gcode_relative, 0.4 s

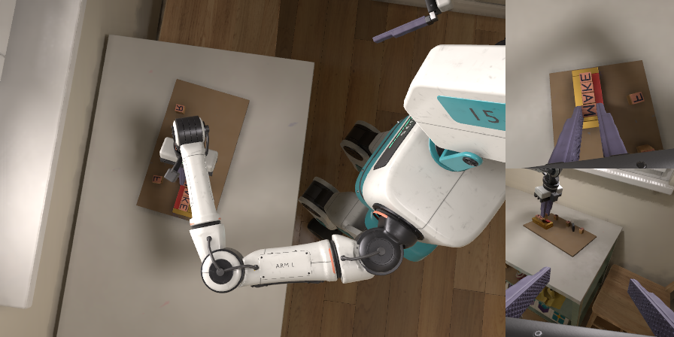R 357 -213 283, 52 63 -57, 78 -63 1, 128. L 476 361 89, -13 34 -93, 93 36 0, 23. Camera 305 345 1302, 5 -9 -99, -80 -61 2

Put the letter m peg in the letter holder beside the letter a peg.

T2 G91 G1 X-0.9 Y-0.5 Z-3.9 A-0.3 B0.4 C-0.4 S0.2
